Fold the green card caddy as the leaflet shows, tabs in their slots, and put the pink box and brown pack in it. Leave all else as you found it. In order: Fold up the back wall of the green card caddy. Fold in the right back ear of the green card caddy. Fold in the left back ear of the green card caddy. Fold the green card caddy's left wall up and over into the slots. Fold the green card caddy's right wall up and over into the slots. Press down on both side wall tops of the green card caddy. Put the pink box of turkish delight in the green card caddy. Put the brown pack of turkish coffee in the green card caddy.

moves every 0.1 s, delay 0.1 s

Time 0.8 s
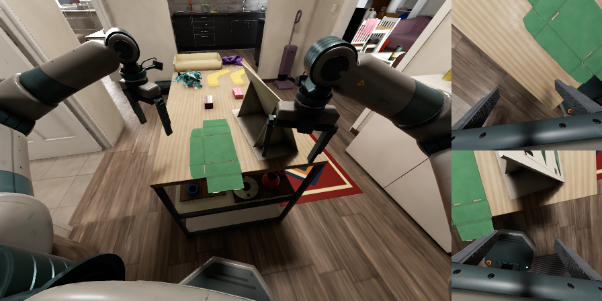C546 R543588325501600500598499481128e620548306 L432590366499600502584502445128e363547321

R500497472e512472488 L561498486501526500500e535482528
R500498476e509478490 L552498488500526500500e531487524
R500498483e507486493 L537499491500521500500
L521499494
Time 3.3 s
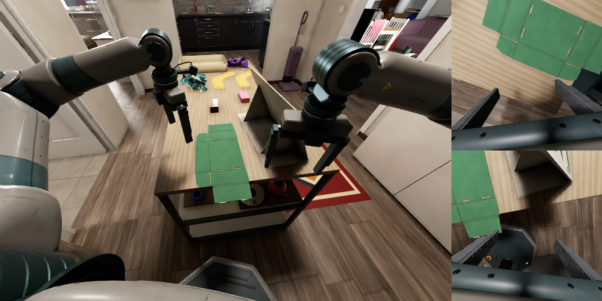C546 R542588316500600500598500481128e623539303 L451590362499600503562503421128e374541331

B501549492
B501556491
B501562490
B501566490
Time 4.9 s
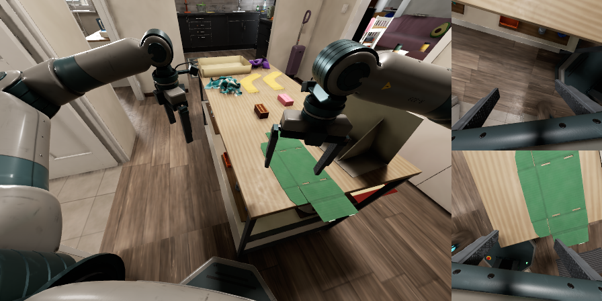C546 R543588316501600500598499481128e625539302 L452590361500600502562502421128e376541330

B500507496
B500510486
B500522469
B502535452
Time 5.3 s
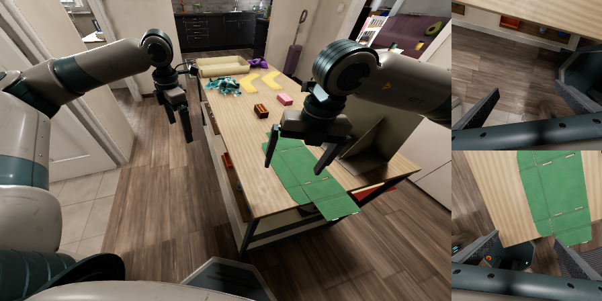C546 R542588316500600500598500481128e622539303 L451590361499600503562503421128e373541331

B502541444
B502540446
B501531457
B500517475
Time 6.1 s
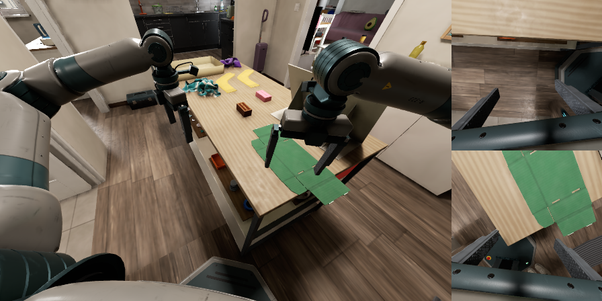C546 R542588316500600500598500481128e623539302 L452590361499600503561503421128e374541331

B500504495
B500505494
B500506493
B500506491
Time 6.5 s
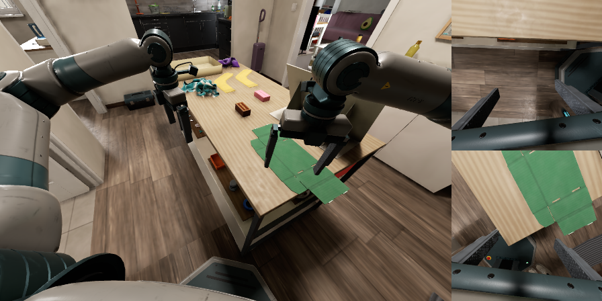C546 R542588316500600500598500481128e623539302 L452590361499600502562502421128e375541330

B500507490
B500508489
B500509488
B500509487
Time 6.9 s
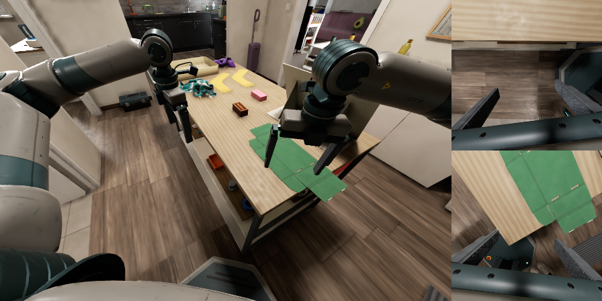C546 R542588316500600500598500481128e623539302 L452590361499600502562502421128e375541330

B500510486
B501510486
B501511485
B500511485
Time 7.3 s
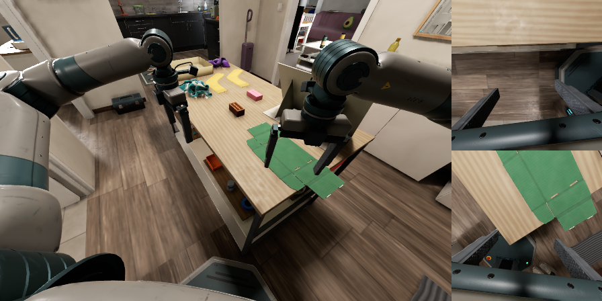C546 R542588316500600500598500481128e623539302 L452590361499600502562502421128e375541330

B500511484
B500511485
B500511484
B500511484
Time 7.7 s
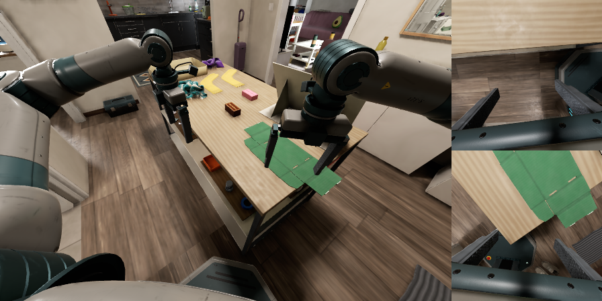C546 R542588316500600500598500481128e623539302 L452590361499600502562502421128e375541330

B500511484
B500511485
B500511486
B500510486
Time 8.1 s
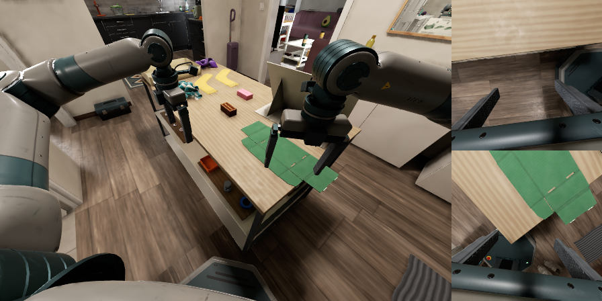C546 R542588316500600500598500481128e623539302 L452590361499600502562502421128e375541330

B500509487
B500509487
B500509488
B500508489
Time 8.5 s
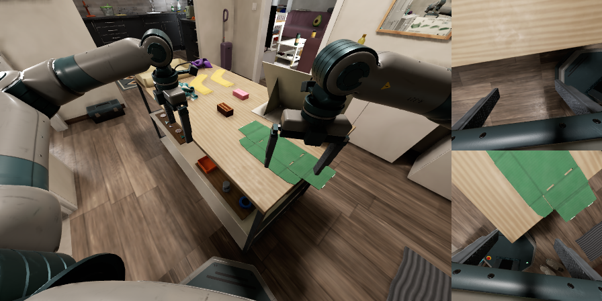C546 R542588316500600500598500481128e623539303 L452590361499600502562502421128e375541330

B500507491
B500506491
B500505492
B500504494
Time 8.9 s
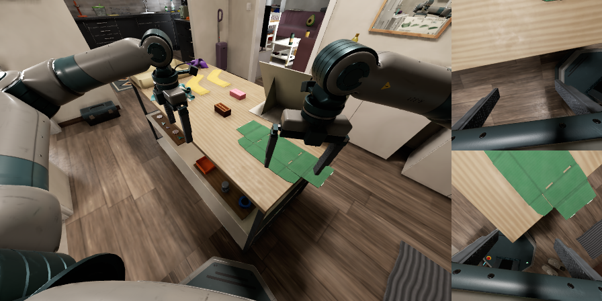C546 R542588316500600500598500481128e624539302 L452590361499600502562502421128e375541330

B500504495
B500503496
hold
hold
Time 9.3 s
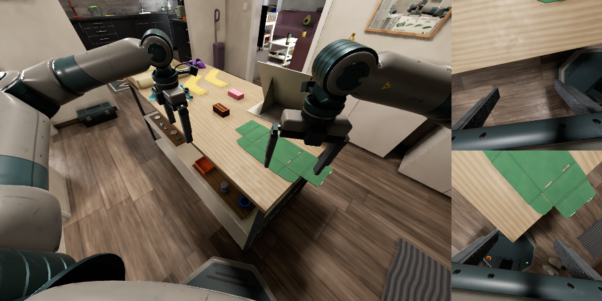C546 R542588316500600500598500481128e624539302 L452590361499600502562502421128e375541330

hold
hold
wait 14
B501498495
B504492483
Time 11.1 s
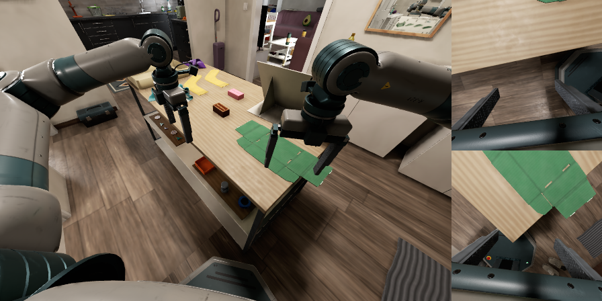C546 R542588316500600500598500481128e624539302 L452590361499600502562502421128e375541331

B507485472
B507484472
B505491483
B503498487
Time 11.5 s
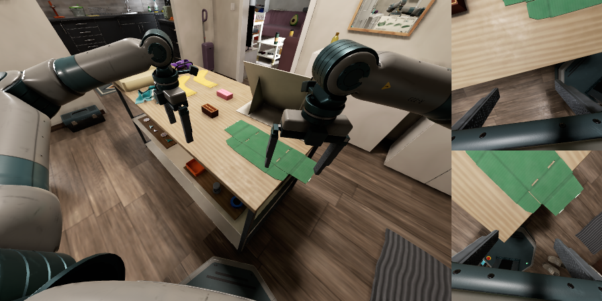C546 R543588316500600500598500481128e623539302 L452590361499600502561502421128e375541330

B503503477
B504505460
B507505446
B509505436
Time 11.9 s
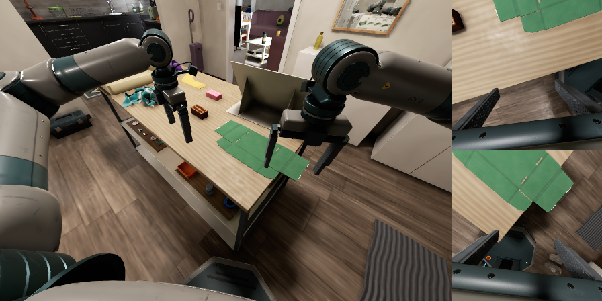C546 R543588316501600500598499481128e626539300 L452590361500600503562502421128e378542334

B510505432
B509505433
B508505440
B507505451
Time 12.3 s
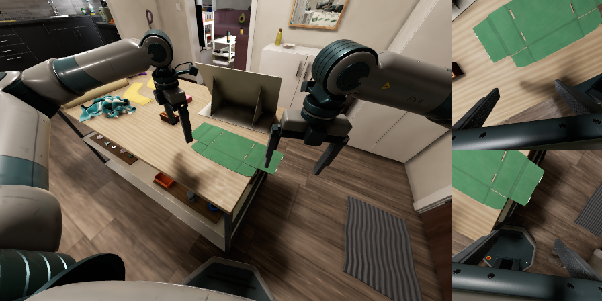C546 R542588316500600500598500481128e623539302 L452590361499600502562502421128e375541330

B505503466
B502502484
B500505494
B500512496
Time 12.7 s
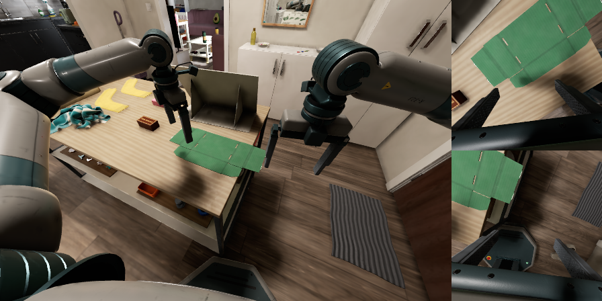C546 R542588316500600500598500481128e623539302 L451590361499600502562502421128e374541330

B500516496
hold
B500504500
hold
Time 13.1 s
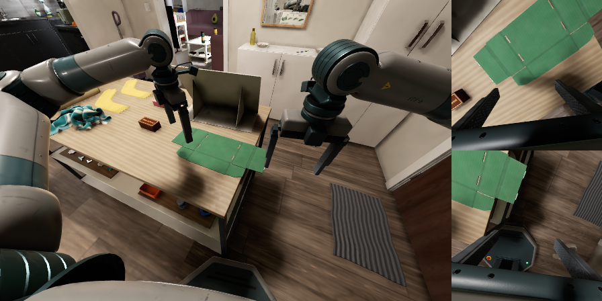C546 R543588316500600500598500481128e625539302 L452590361500600502562502421128e376541330

B500501499
B500503499
B500505498
B500506498
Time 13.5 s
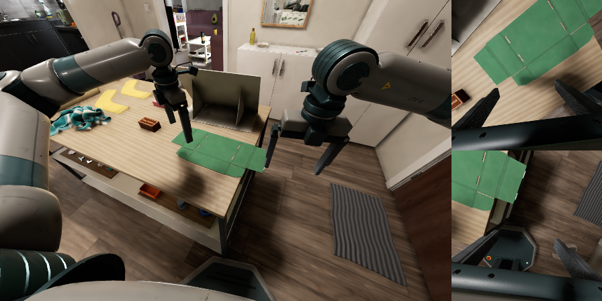C546 R542588316500600500598500481128e623539302 L452590361499600503562503421128e374541331

B500506498
B500507498
B500507498
B500508498
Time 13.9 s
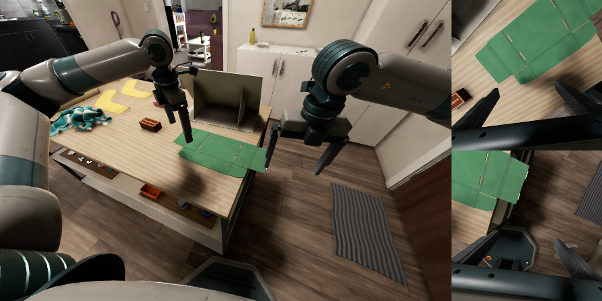C546 R542588316500600500598500481128e623539302 L452590361499600502562502421128e374541331

B500509497
B500510497
B500510497
B500510497
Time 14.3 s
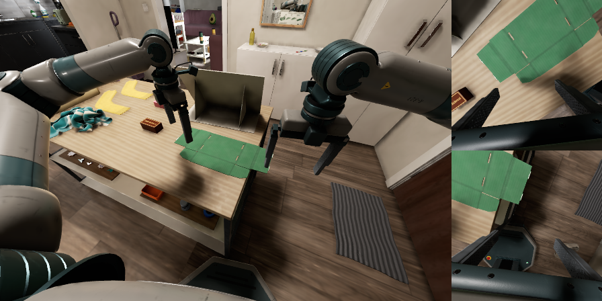C546 R542588316500600500598500481128e623539302 L452590361499600502562502421128e374541331

B500510497
B500511497
B500511496
B500511496
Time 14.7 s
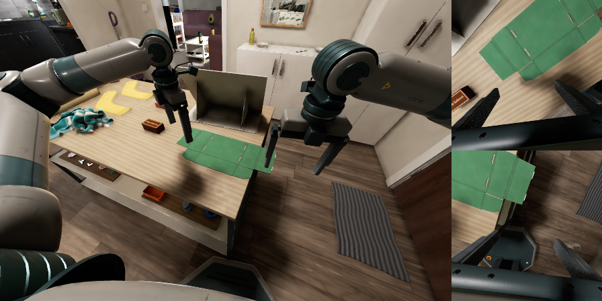C546 R542588316500600500598500481128e623539302 L452590361499600502562502421128e374541331

B500511497
B500512497
B500511496
B500511496
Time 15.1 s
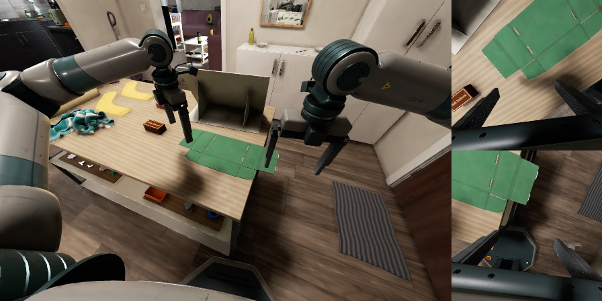C546 R542588316500600500598500481128e623539302 L452590361499600502562502421128e374541331

B500510497
B500510497
B500509497
B500509497
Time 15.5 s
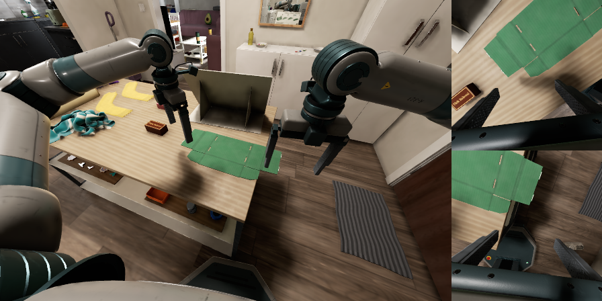C546 R542588316500600500598500481128e623539302 L452590361499600502562502421128e374541331

B500508498
B500508498
B500507498
B500506498
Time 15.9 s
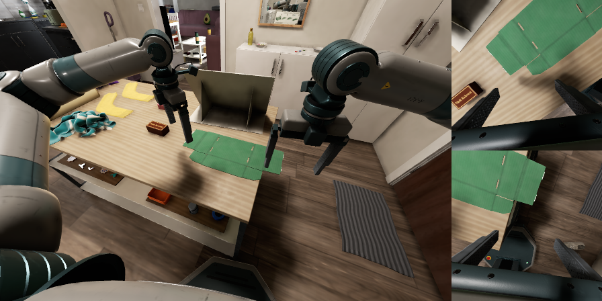C546 R542588316500600500598500481128e623539302 L452590361499600502562502421128e375541330

B500505499
B500504499
B500503499
hold
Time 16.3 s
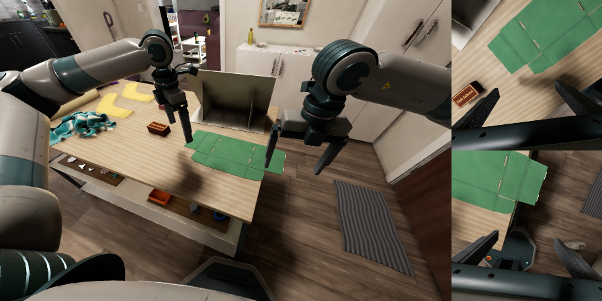C546 R542588316500600500598500481128e623539302 L452590361499600502562502421128e375541330

B500501499
hold
hold
hold
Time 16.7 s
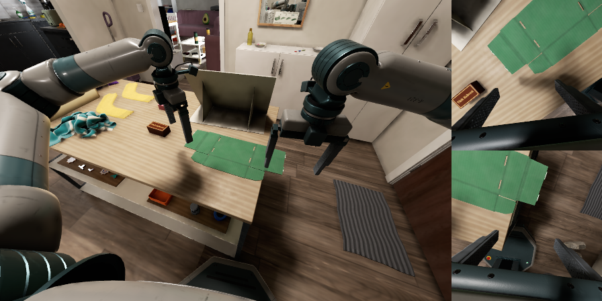C546 R542588316500600500598500481128e623539302 L452590361499600502562502421128e375541330

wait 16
B500502500
hold
hold
hold
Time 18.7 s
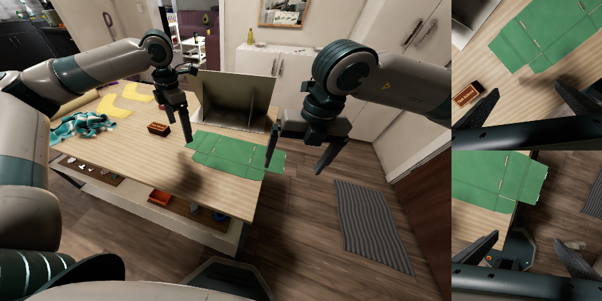C546 R542588316500600500598500481128e624539302 L452590361499600502562502421128e375541330

hold
hold
hold
hold
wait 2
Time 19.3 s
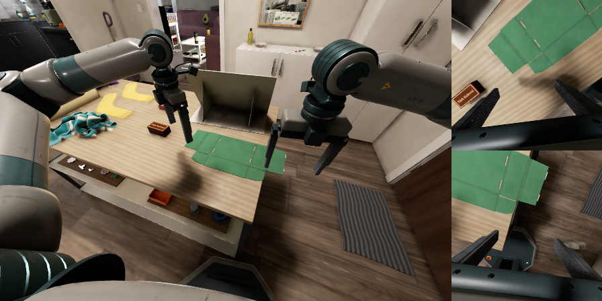C546 R542588316500600500598500481128e623539302 L452590361499600502562502421128e375541330

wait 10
R493503509499502505460 L509503496500508500462
R485506520498504509460 L519507493501516500500
R477511535496506513460 L532513489501523500500
R472515545496506514460 L540517486501526501500
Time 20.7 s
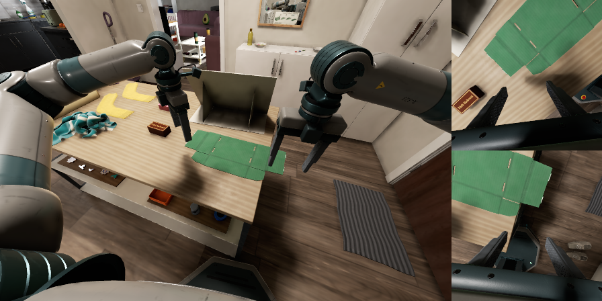C546 R539589321493600498597506478079e623543303 L456592360500600503551503414090e378542333

R468516552496506515460 L545519484501526501500
R466517554497506515460 L547520483501526500500
R465517554497507515460 L547519483501526500500
R465517555497507515500 L547520483500527500500
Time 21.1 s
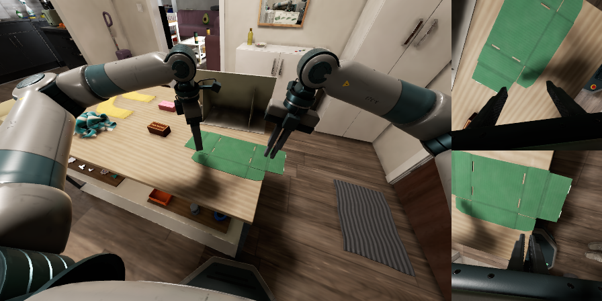C546 R528595338477597493593520471000e618552308 L471599355500600504524504403090e388546339

R465516555497507516500 L546521483501527500500e540512518
R465516555498507516500 L545524483501526500500e538513516
R465518555498507515500 L543528484501526500500e536514514
R466522553498507515500e471528514 L540531485501526500500
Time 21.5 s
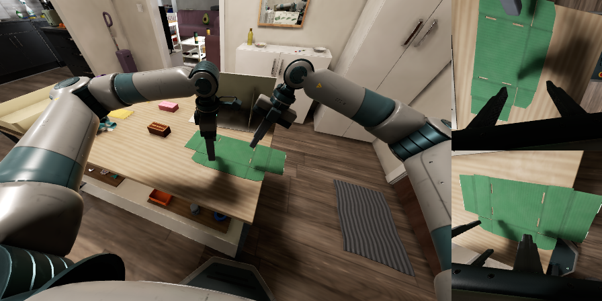C546 R517601355460591491586534463000e610561312 L485607350500600505494505400090e401549344

R469529548497506515500 L534529488500526500500
R473537541497507515500 L526525491500525500500
R479539531497507515500 L516516494501518499500
R484536522498507515500
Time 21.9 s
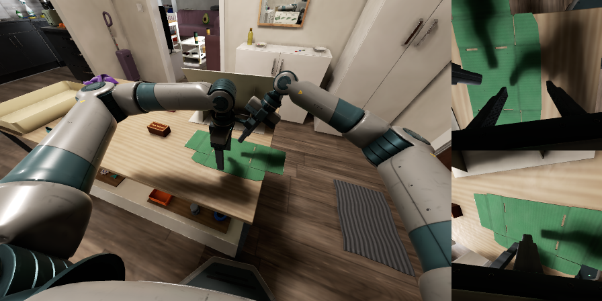C546 R508611370445583490577546455000e602572315 L495615347501600505467505406090e409554347

R490528512499505511500
R495522505 L501499498500501500500
R498516501 L500499499
R500513500
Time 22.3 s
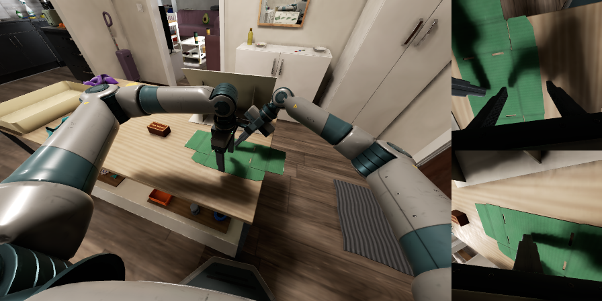C546 R505620373437577492571552452000e601580313 L495616346502600505464506407090e410555347

R500509500
hold
hold
hold
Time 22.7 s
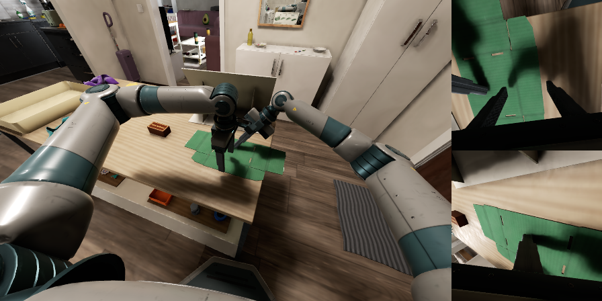C546 R505621373437577492570553452000e601581313 L495616347502600505464505407090e410555347

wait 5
R500507499 L500509501
R500510499 L501518502
R500513499 L501522503
R500516499 L502519504
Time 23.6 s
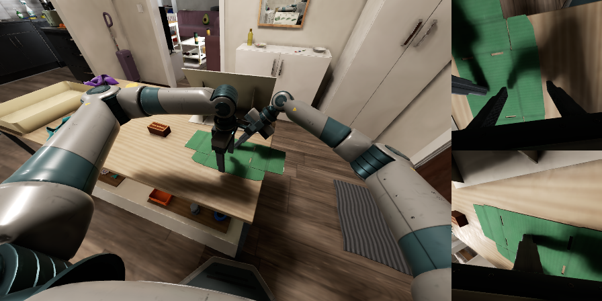C546 R505621373436577492570553452000e601581313 L495619347502600505464505407090e410558348

L503512507
L504505510
L503499509
L502497507
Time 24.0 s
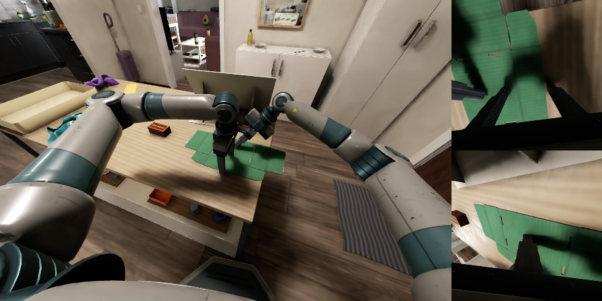C546 R506621374436576493569554452000e601582314 L496623350502600504464505407090e411559348

L500496501
L498497497
L498500496
L499503497
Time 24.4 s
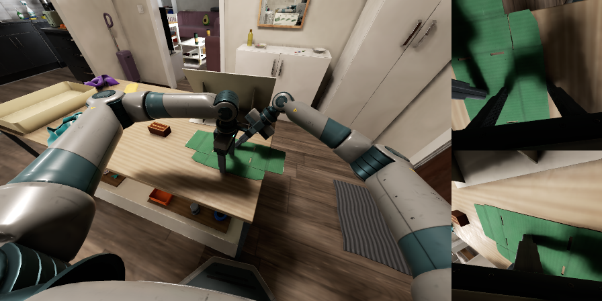C546 R505621374435576493569554452000e601582314 L496622350502600505464505407090e410559348

L501504503
L503502509
L503498510
L503494508
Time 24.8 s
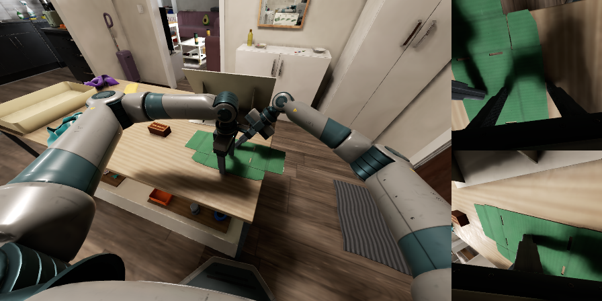C546 R506621374436576493569554452000e601582314 L496623350502600504464505407091e411560348

L502488507
L503483508
L503480510
L503481510
